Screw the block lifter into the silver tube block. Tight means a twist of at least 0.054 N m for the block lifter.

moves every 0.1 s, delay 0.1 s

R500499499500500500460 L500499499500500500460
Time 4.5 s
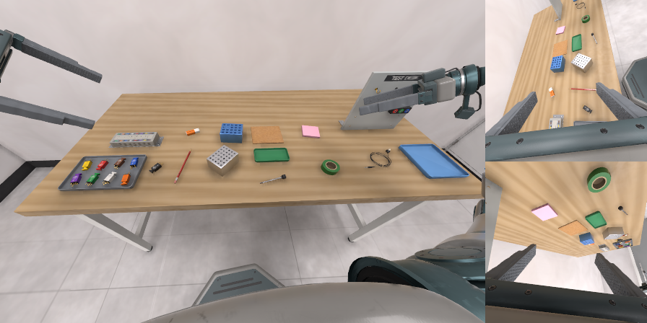C549 R599570370428556541440479423128e652591281 L415549340563568537519533408128e342563263

R496501497500499499460 L501501499499499500460
R490505494501497496460 L503503500497496501460
R481510489502495493460 L505506500495493501460
R474514486502493491460 L507508501493490502460
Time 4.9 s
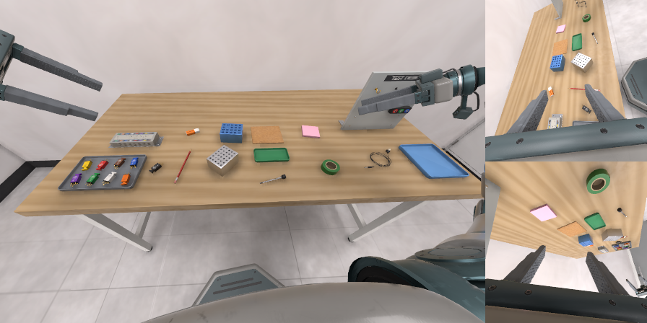C549 R596572368429559539442483421059e652591281 L416550340561570538522531407051e342563263

R466517482502491489473 L510510501491487502483
R460520479502489487500 L512513502490485502500
R457523477503487485500 L512513502489483502500
R455524475503485485500e498490513 L512514502489482502500
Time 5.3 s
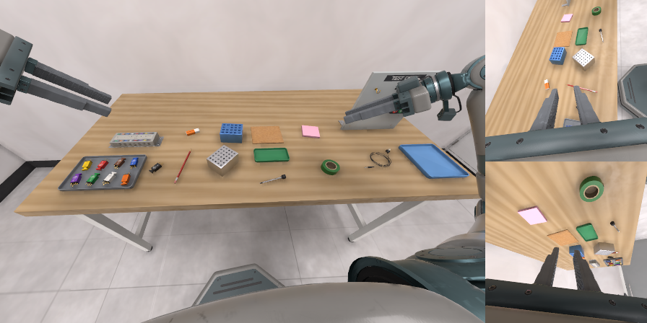C549 R584579363434567533449492415032e653590281 L419554341554575539536521409034e343561266

R454524475502485486500e496492517 L513514502490481502500
R454524474501484486500e491494525 L513515503491481503500
R454524475501484487500e486499530 L513514503491481503500
R454524475501483487500e480504536 L513514503492480502500
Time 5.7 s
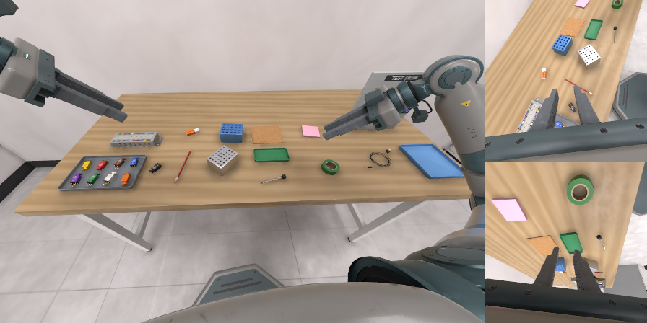C549 R566589353443579522468503405032e651586289 L425560342540582540558511419034e346558273

R454524475500483488500e472512541 L513514502493480502500
R454523475500483488500e468510544 L513514502494480502500
R454523475500483489500e469504542 L513513502494479502500
R455523475499482489500e468501542 L513514503494479502500
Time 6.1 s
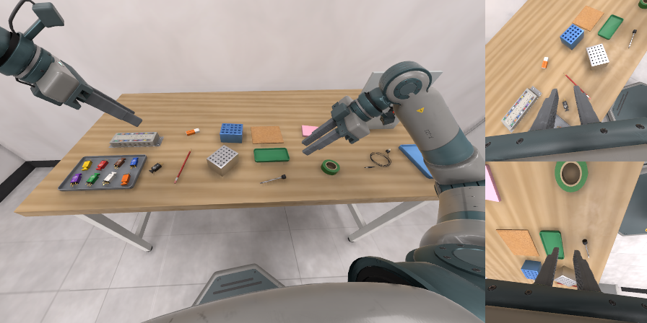C549 R549598345453588511489507401032e641589304 L430566343528587541577506436034e351556281

R455522475498482490500e466498542 L513513502495479502500e515490522
R455522475498482490500e465494542 L513513502496479502500e513485519
R458521476498483491500e463494539 L513513502497479502500e512480517
R462519478498484493500e467492534 L513513502498479502500e512478518
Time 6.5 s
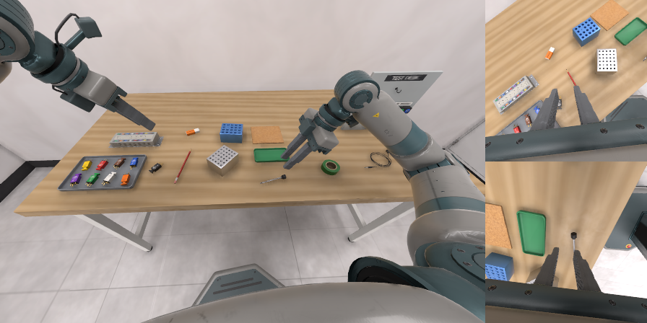C549 R535606337462593501509505401032e631588315 L434570345516589542589505455034e355552286

R469515482497487495500e471494527 L512512502498480502500e514481517
R477511487498490496500 L511511501499482501500e515484516
R485506491498494498500 L509508501499485501500e512485513
R492503495499497499500 L507507500500488501500e510487510
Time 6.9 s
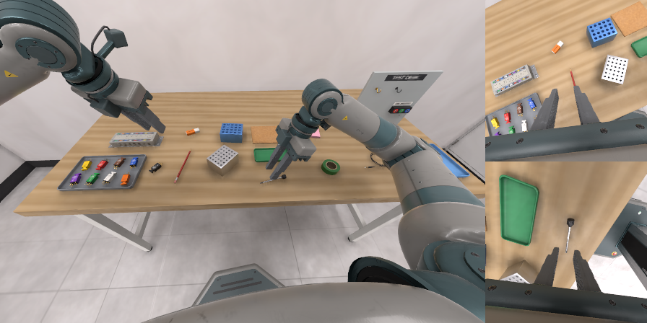C549 R524611331470595492525500403032e619586327 L438575346503591542598506480034e361543294

L505503500e507489506
L503502499500497500500e502496502
L501499499500499500500e502500502
Le500503501
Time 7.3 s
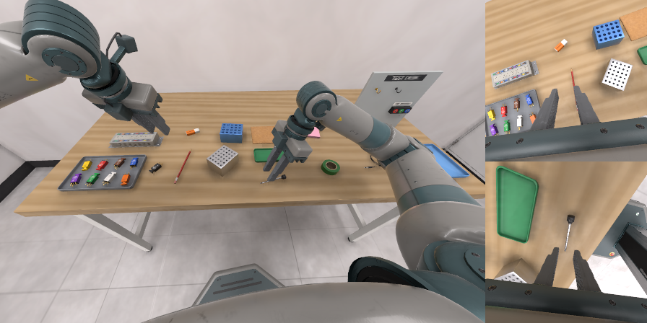C549 R523612330470595492526500404032e618586327 L440577346499591542599507487034e362541295

hold
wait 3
R500498498 L500499498
hold
hold
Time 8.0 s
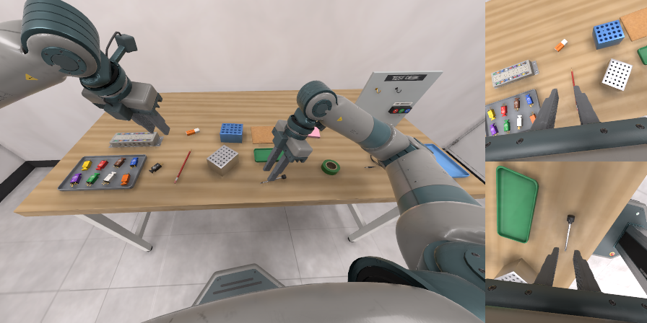C549 R523612330470595492526500403032e618586327 L440576346499591542599507487034e363541295

hold
R500506499
R500513500
R500519500
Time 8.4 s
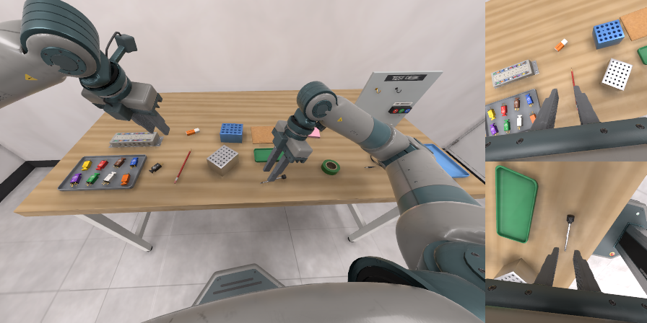C549 R523614330470595492526500403032e618587327 L440576346499591542599507487034e363541295

R500521499
R500519499501499500500
R500515499
R500508500
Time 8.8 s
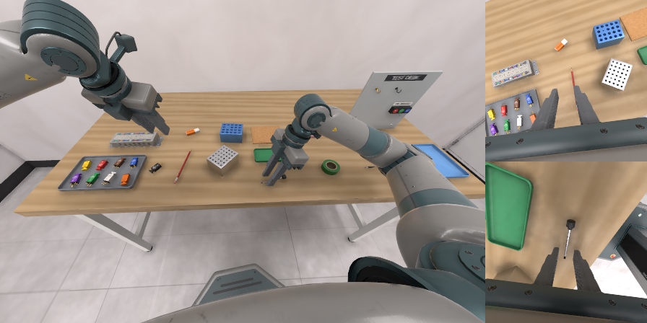C549 R523620330470595492527500404032e619591325 L440576346499591542599507487034e363541295

R500503499
hold
hold
hold
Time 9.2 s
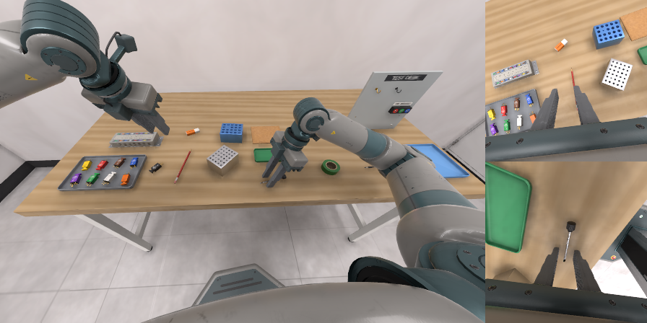C549 R523622330470595492527500404032e619592324 L440576346499591542599507487034e363541295

R500499499500500500468
hold
hold
hold
R500498500
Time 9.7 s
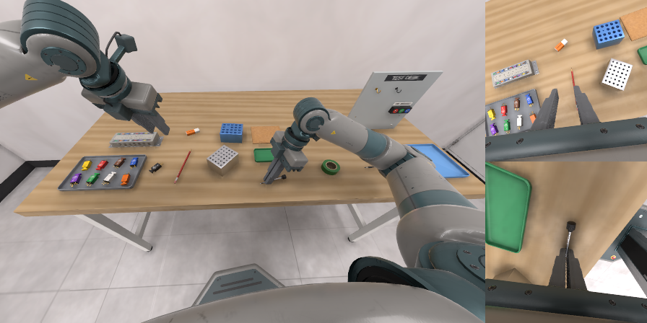C549 R523622330470595492527500404004e619592324 L440576346499591542599507487034e363541295

R500491500
R499482500
R497473500502497502500
R495470501504493503500
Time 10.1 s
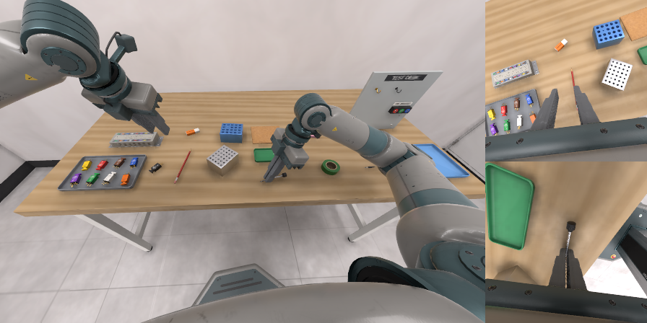C549 R523616331470595492528501404004e618589326 L440576346499591542599507487034e363541295

R492476504506488505500
R489485506508485506500
R487491506510483507500
R487493506511483508500
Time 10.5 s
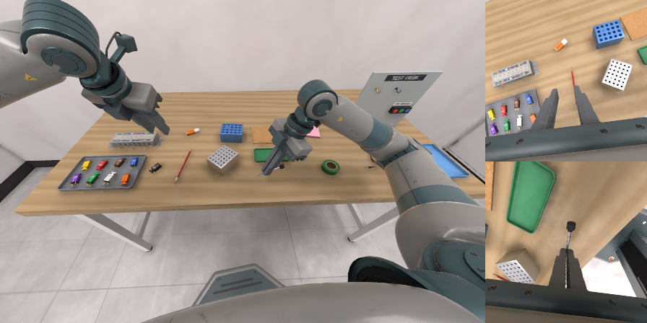C549 R519610333464593495543512411004e617587327 L440576346499591542599507487034e363541295

R486493506512483508500
R486494506512483507500
R486494507512483507500
R487494506512483506500 L500499499
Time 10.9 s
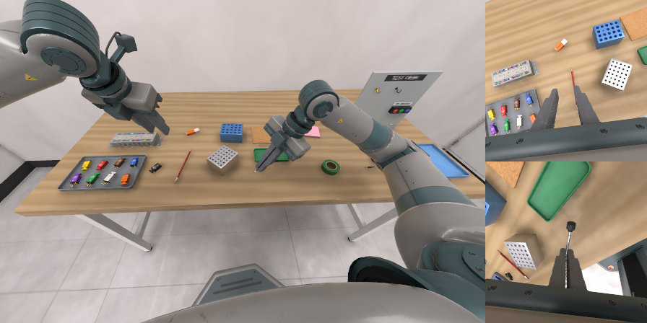C549 R515608335457591500558527423004e617588327 L440576346499591542599507487034e363541295

R487494506513483506500
R487494506514483506500
R487494505514483506500
R487494505514484506500
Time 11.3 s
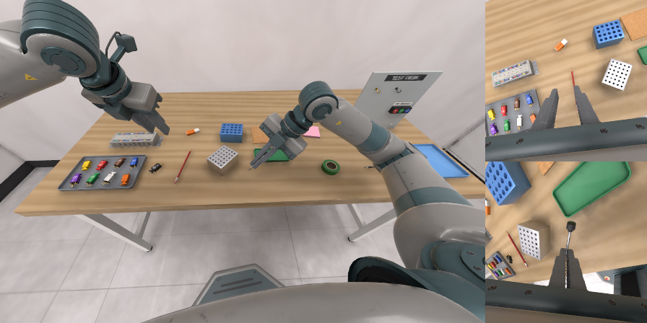C549 R509606338450586505571544445004e616590327 L440576346499591542599507487034e363541295

R487494505514484506500
R487494506514485505500
R487494505515485505500 L502499499499497499500e501496501
R487495505515485505500 L505499499498494497500e503491502
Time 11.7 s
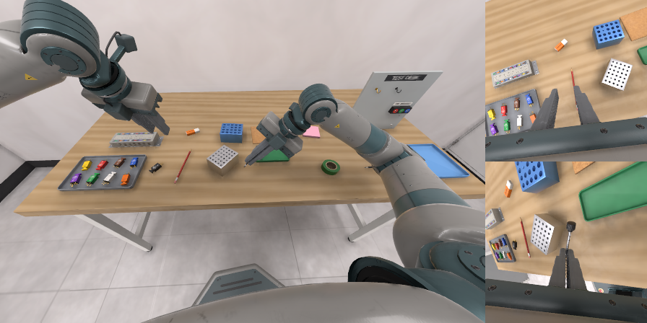C549 R505604340443581509576557469004e616592326 L440576346499591542599507487034e363540295

R488495504516485505500 L509499500497490496500e505486504
R488495504516485505500 L511500500497487494500e510488507
R488495504516485504500 L514500501496484493500
R487495505516486504500 L516500501495481492500
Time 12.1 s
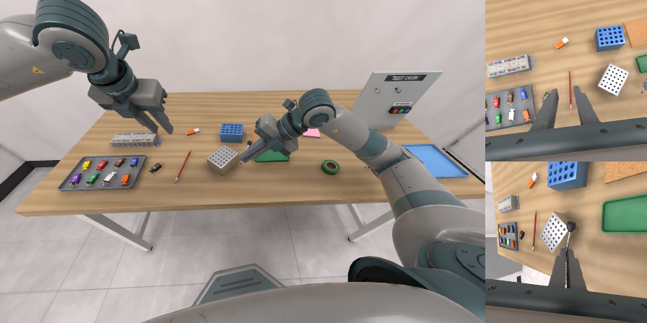C549 R500603342436576513576565496004e616594325 L443577346499592538600500502034e365536297

R487495505517486504500 L517499501495480492500
R488495504517487504500 L517499500495480493500
R488495503518487504500 L517499500495480493500e515485510
R487495503518487503500 L517500500494479493500e515483509
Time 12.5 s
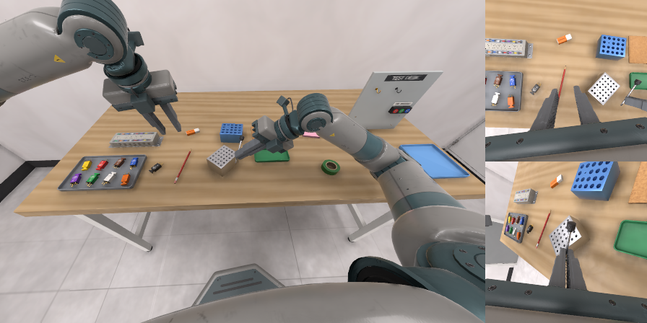C549 R496601344431570516572566519004e616596324 L449577347499595532597492524034e370535302

R487495503518487503500 L517499501494479493500e515485509
R487495503518488503500 L517500501494479494500e516494512
R488495504518488503500 L517500501495479494500
R488495503519489503500 L517500501495479495500
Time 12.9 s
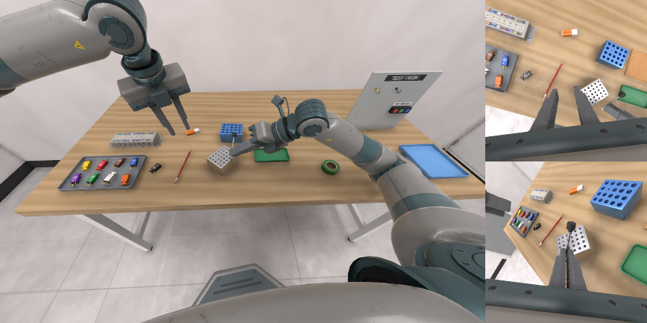C549 R491600345425563520564561548004e615599323 L456577347499597524584487553034e377530306

R488495503519489502500 L517499500495479495500
R488496502519489502500 L516499500495479496500
R488496502519489502500 L516499500495479496500
R488496502520490502500 L516499501494479496500
